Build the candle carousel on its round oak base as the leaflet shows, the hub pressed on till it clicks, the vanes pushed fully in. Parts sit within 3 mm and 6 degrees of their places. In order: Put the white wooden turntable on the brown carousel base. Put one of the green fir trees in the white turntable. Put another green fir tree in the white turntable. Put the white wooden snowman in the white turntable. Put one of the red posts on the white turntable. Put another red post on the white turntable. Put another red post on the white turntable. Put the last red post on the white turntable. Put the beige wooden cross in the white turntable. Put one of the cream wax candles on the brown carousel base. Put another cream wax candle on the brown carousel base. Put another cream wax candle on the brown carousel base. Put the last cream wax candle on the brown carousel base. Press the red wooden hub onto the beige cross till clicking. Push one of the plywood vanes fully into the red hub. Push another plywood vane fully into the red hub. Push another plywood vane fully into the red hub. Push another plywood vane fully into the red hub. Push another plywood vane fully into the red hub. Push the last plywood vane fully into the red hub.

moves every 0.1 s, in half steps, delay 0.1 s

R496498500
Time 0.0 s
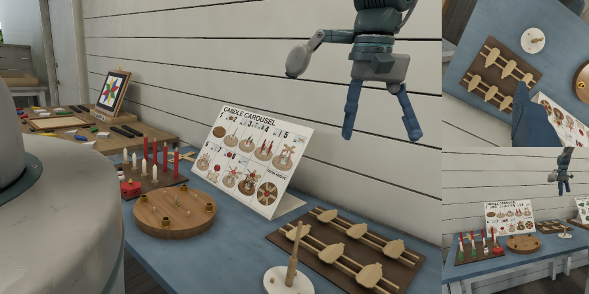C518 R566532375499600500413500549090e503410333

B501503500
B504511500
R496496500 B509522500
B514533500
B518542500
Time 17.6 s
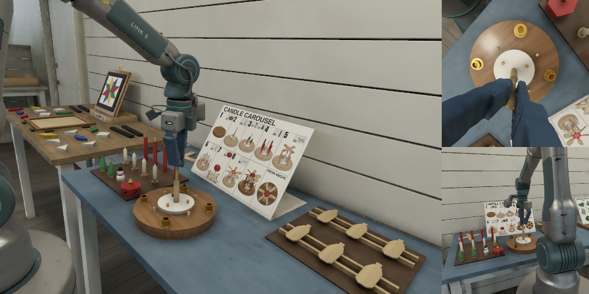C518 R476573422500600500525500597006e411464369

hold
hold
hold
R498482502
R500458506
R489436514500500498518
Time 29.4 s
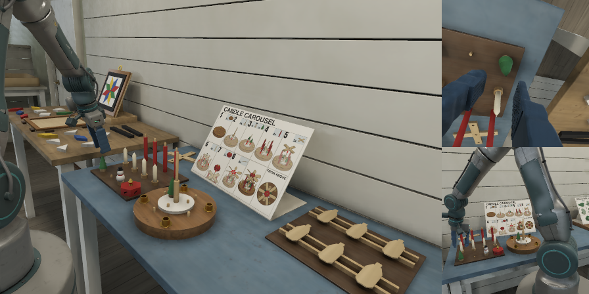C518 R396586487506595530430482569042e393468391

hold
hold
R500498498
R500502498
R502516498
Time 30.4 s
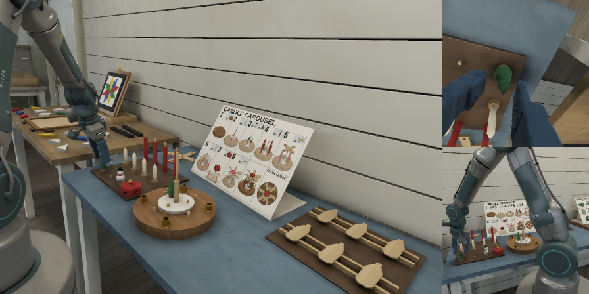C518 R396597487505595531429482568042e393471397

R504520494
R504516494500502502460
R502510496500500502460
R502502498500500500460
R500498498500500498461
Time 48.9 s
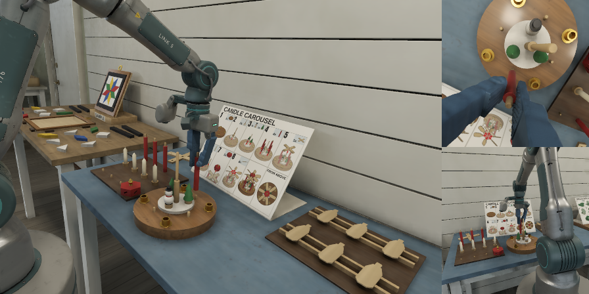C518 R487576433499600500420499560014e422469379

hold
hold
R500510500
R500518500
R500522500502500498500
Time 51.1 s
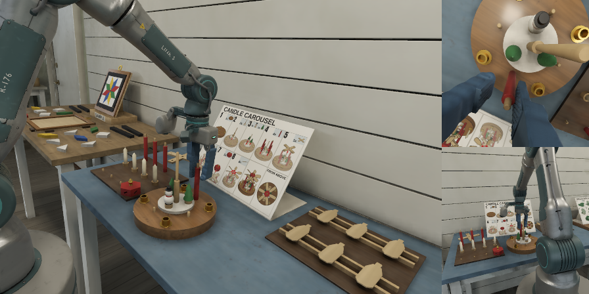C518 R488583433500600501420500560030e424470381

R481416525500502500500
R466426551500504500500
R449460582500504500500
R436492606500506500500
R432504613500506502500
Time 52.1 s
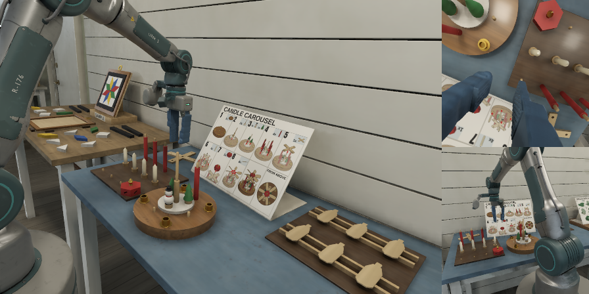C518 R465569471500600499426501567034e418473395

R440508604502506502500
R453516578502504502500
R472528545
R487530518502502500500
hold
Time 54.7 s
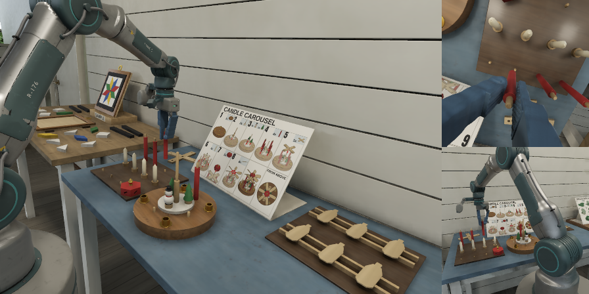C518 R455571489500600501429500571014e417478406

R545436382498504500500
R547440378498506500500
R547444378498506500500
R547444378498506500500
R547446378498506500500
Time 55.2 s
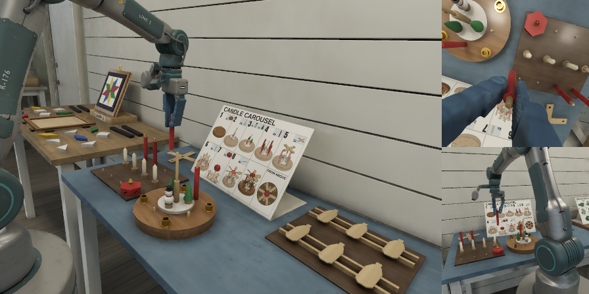C518 R465554462500600501432499574014e413468384

R547444376498506500500
R545444378496506500500
R545444378
R547448378496506498500
R547458380498506498500
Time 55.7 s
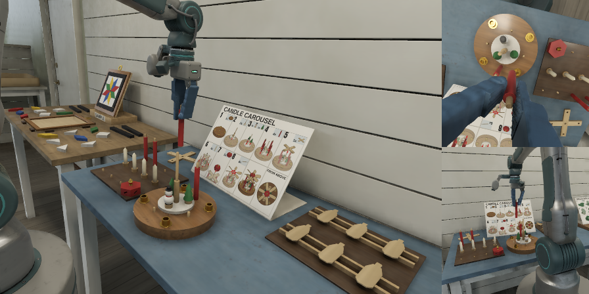C518 R476541432499600501436498577014e407464368

R538506395
R529560421498502500500
R516610457496502500500
R507630484
R498634498
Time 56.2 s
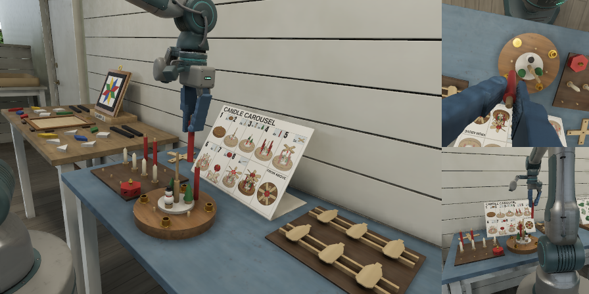C518 R485547410499600501438498579014e406463362

R496622500
R496594498
R498566498
R498532498
hold
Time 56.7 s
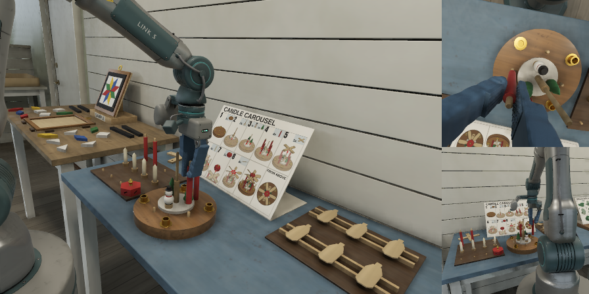C518 R485574409499600500439500579014e413465367

R496498500
hold
hold
hold
R500508500
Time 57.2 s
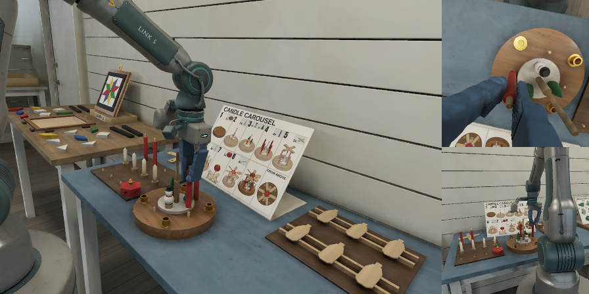C518 R485576409500600500439500579014e414465367

R500518500500500498500
R500520498
R498514498
R498512498
R496512500
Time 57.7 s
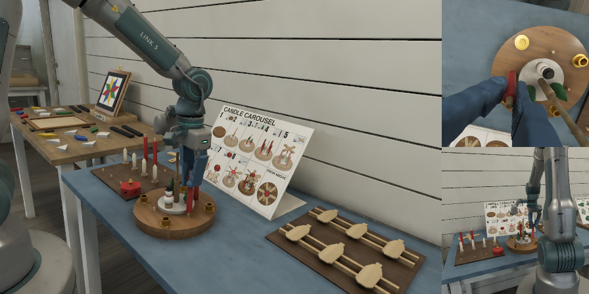C518 R485580409500600500439500579014e415465368

R498516500
R498518500
R498512498
hold
hold
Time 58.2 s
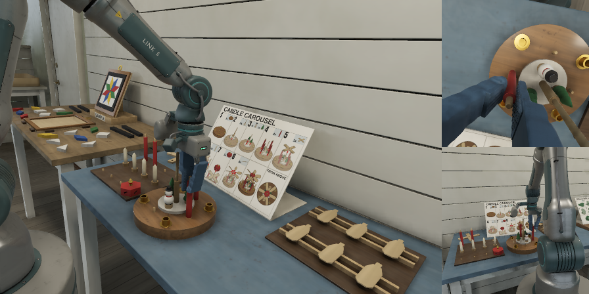C518 R485584409500600500439500579014e417466370

R498500500500500500516
hold
hold
R498498498
R496484500
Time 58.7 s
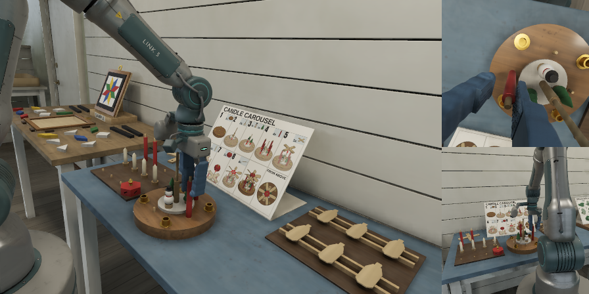C518 R485584409500600500439500579030e417466370

R494460504
R494424506
R496392502
R494376506
R489372514
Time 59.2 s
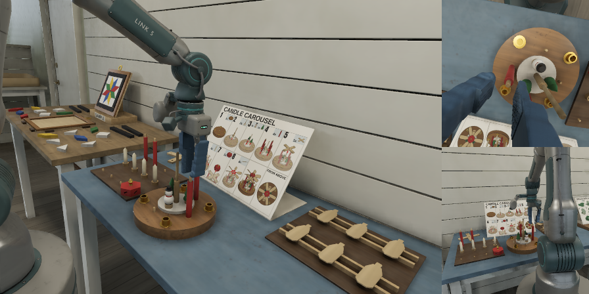C518 R484568410501600501439500579030e411464366

R478398543500498500504
R461442579
R448488606500496502500
R441514618500494502500
R441524618500494502500
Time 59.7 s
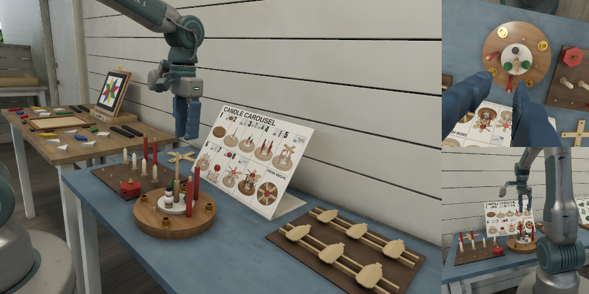C518 R477552427501600500437500578034e407463366

R441526618
R441526618502496502500
R441526618502494502500
R441528618
R441528618502496500500
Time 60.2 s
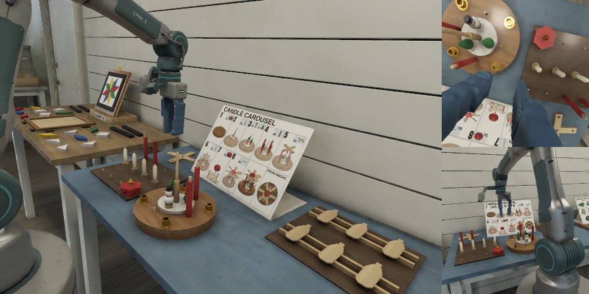C518 R463558456500600499434501575034e411467380

R441528618502496500500
R441526618502494500500
R443528618502494502500
R443528618
R446528614504496500500
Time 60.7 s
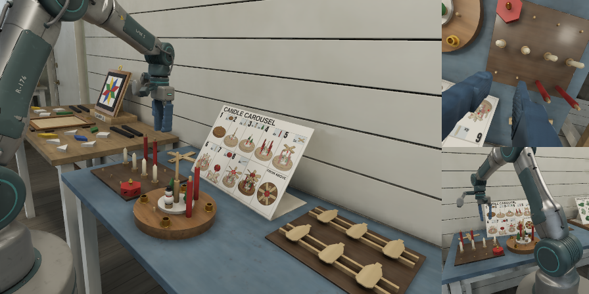C518 R450565485500600499431501572034e414474400

R446530606504496500500
R459534582502496500500
R476540549
R491534520
hold
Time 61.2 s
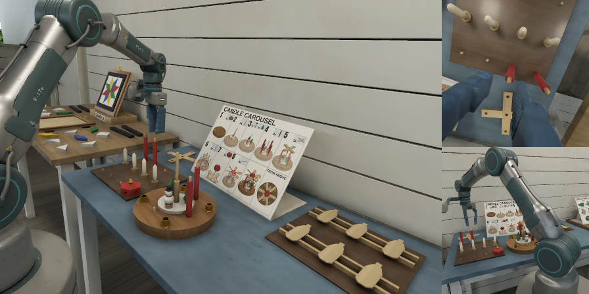C518 R440574506500600499429501571034e413486418

hold
hold
R500500498
hold
hold
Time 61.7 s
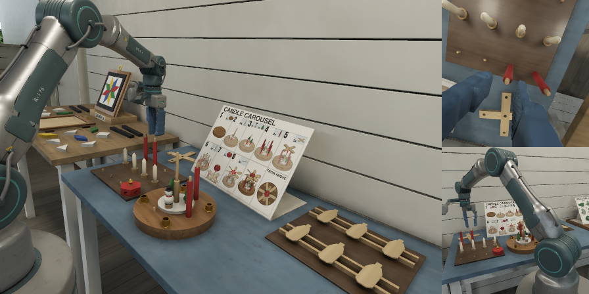C518 R440575506500600500429500571034e413486419

hold
R500498496
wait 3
R502522496
R502546496
R504556494500498502500
R502546494
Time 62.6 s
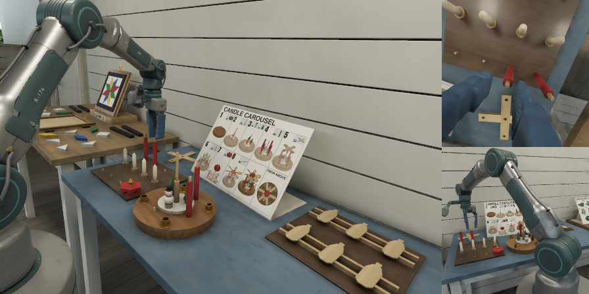C518 R440581506500600500429500571034e414488420

R504534492
R504526492502500500466
R504514494
hold
hold
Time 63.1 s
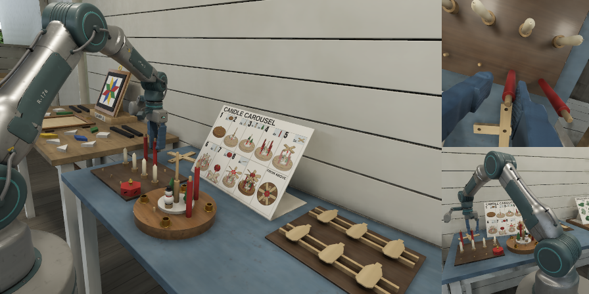C518 R441589505499600500429499570026e415488421

hold
hold
R500492498
R500464498
R500430498
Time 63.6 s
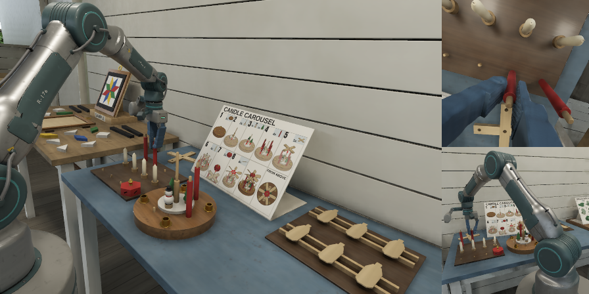C518 R441589505499600500429499570014e415488421

R500392496
R502376488
R510386454498502500500
R519418415498504500500
R527462381500506500500
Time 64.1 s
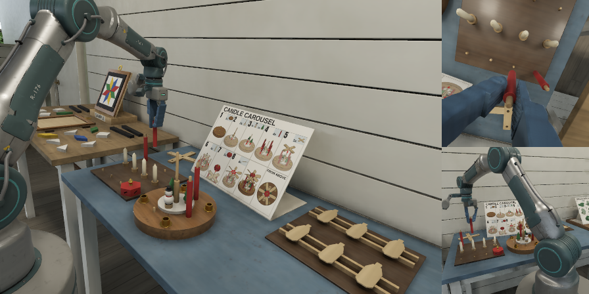C518 R442565502500600500429499570014e413482413

R529496367500506500500
R529516363498506500500
R531518363
R531516363498504500500
R531516361498506500500
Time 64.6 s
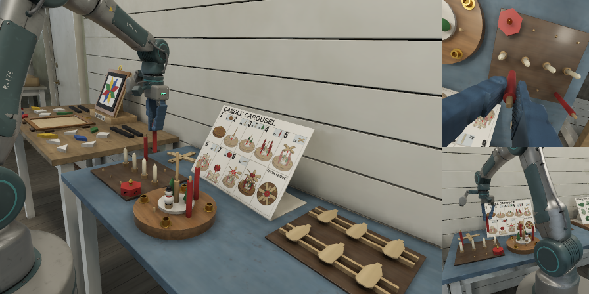C518 R449563471499600501432499574014e410469389

R529516361498506500500
R529516361498506500500
R529516363498506498500
R529518363496506498500
R529518369496506498500
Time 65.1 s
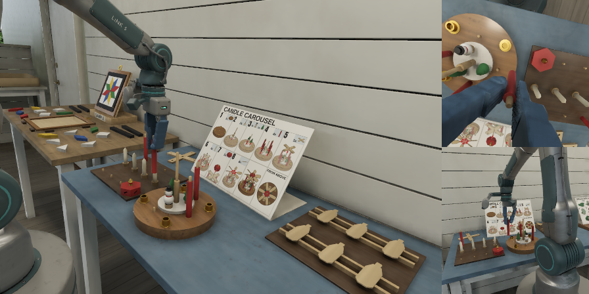C518 R456568437499600502436498577014e404463368

R527520381
R517530417
R510536454498502500500
R503528484
hold
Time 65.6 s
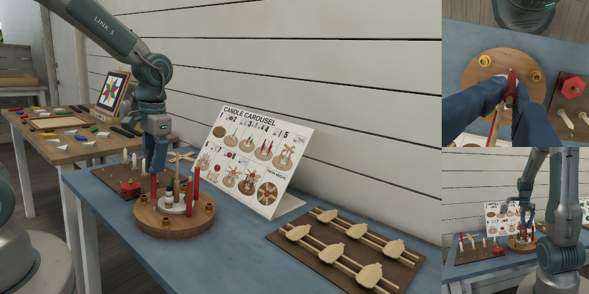C518 R461574413499600501438499579014e399462360

hold
R498496500500500498500
R500498500
hold
R500504498
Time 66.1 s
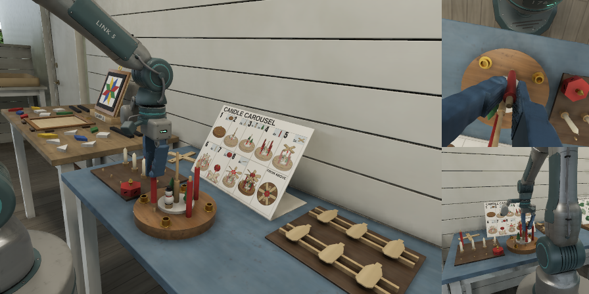C518 R461576412500600500439500579014e399462360

R498514498
R498520498
R498516500
R500512500
R498512498
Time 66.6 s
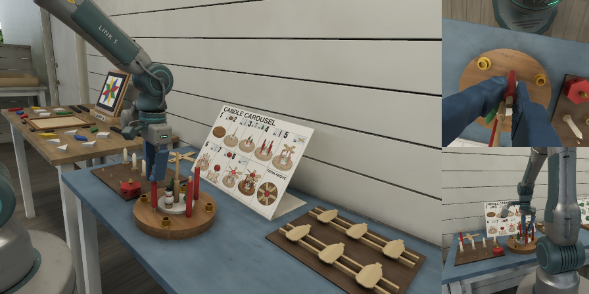C518 R461579412500600500439499579014e401463361

R498516498
R498518498
R498516500
hold
hold
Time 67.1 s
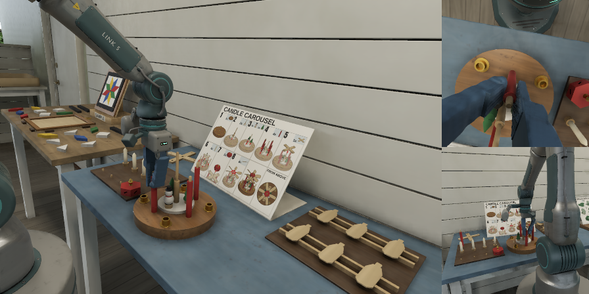C518 R461584412500600500439499579014e403463363

R498500498
hold
R498500498500500500516
hold
hold
hold
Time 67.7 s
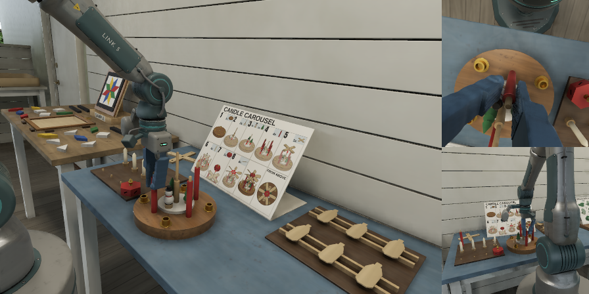C518 R461584412500600500439500579028e403463363

R498494500
R496472502
R494446508500500500504
R489422524
R484418543500502500500
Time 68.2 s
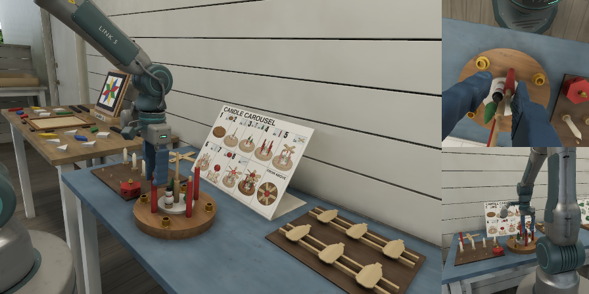C518 R460575414500600500439500579034e399462360

R475444577
R466478607500504500500
R459500625500504502500
R457502628500504502500
R457502626502504500500
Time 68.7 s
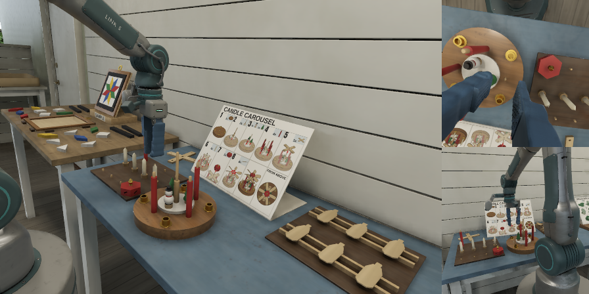C518 R453568439500600499441501581034e404464370

R457502626502504500500
R459502627504504502500
R459504627502504502500
R459504627502506500500
R459504627
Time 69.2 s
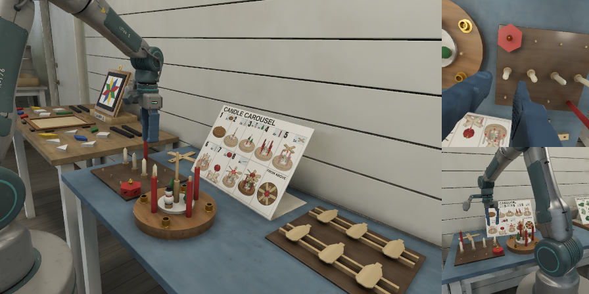C518 R443569471500600499445501583034e409469391

R459502627504504500500
R459502627504504502500
R459502627502506502500
R461504625
R461506619502504500500
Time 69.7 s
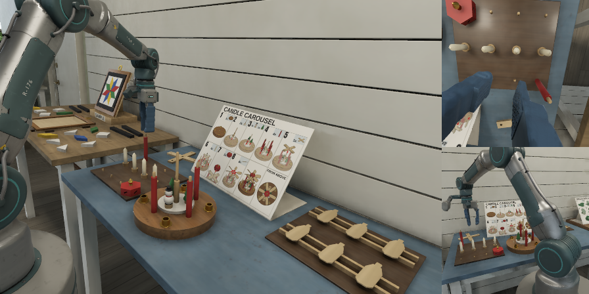C518 R434569499500600499448501585034e410479409

R466510607
R477522573
R489534538502502500500
R498526508
hold
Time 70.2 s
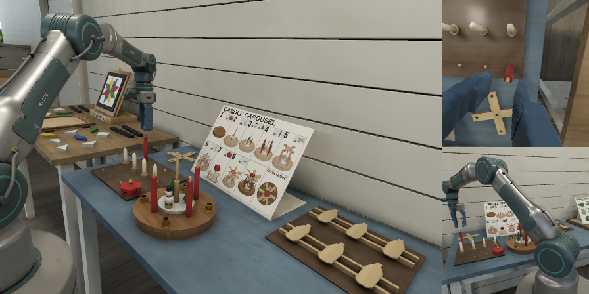C518 R429575519500600499450501586034e409493428

R502498498
hold
hold
R500524496
R500546494502500502500
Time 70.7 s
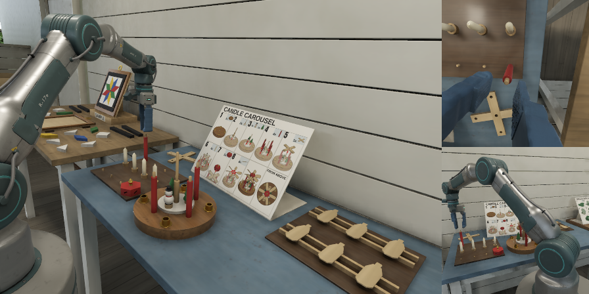C518 R429575519500600499450501586034e409494428

R502556492
R504544492
R504534490
R502526492500500500466
R502514494
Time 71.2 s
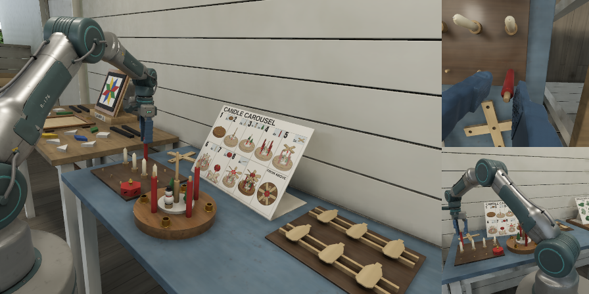C518 R429587518499600500450500586034e410495429

R502504496
hold
R500492498
R500466498
R502436490502502500500
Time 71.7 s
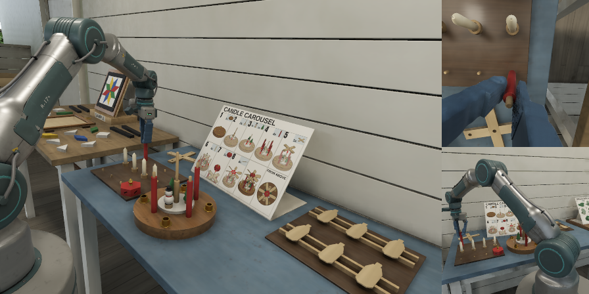C518 R429587517499600499450500586014e410495429

R518422457502518500500
R533428415500536500500
R546440388500548500500
R549446380498550500500
R549452378498552500500
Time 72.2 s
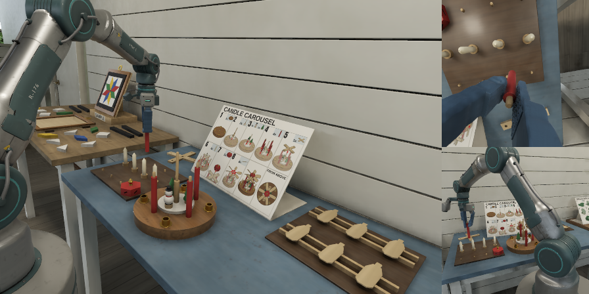C518 R436572501499600501473499596014e410483415

R549452378498552500500
R549452376498554500500
R551454374498552500500
R553462376496550500500
R553476376496546500500
